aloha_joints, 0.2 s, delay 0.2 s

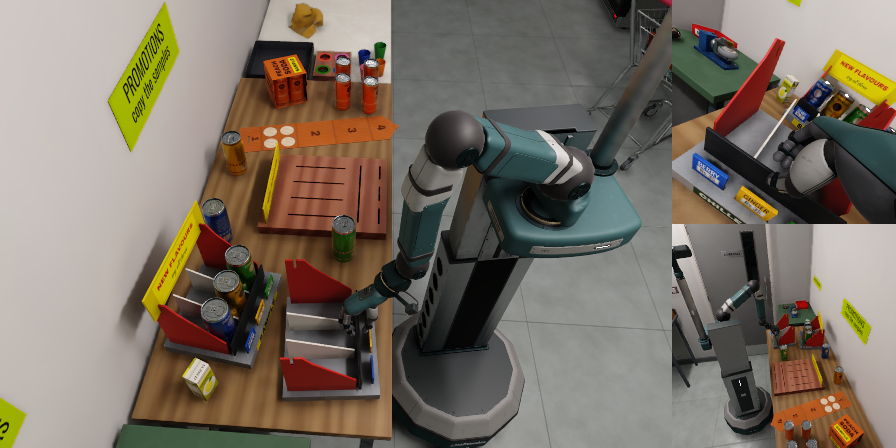R joints 77 52 129 -42 21, 188 -439 1001, 23 -5 -97, -6 -100 4, 17, tips 15 31 125, 24 62 125, 7 63 126. Torso joints 890. Base. Camera 729 -544 2110, -62 6 -78, 10 99 -1
[1.345, 0.912, 2.245, -0.733, 0.362, 0.17, 0.015, 0.031, 0.125, 0.024, 0.062, 0.125, 0.007, 0.063, 0.126, 0.890, 0.000, 0.000, 0.000]

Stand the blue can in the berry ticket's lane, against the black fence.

[1.344, 0.900, 2.253, -0.727, 0.362, 0.17, 0.015, 0.031, 0.125, 0.024, 0.062, 0.126, 0.007, 0.063, 0.126, 0.890, 0.000, 0.000, 0.000]
